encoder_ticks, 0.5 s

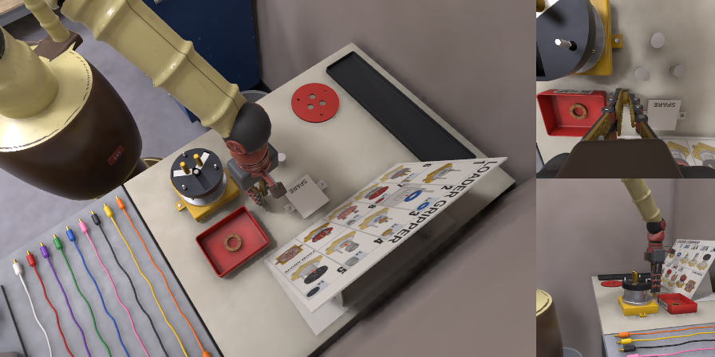R joints -4 27 31 79 0 43 -152, 664 46 53, 0 0 -100, 40 92 0, 10. Torso joints 255. Base. Camera 851 -189 784, -23 35 -91, 89 45 -5
2000,2360,2399,2942,2045,2532,319,10,255,0,0,2048

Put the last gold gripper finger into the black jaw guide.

2001,2320,2385,2959,2044,2570,324,0,255,0,0,2048
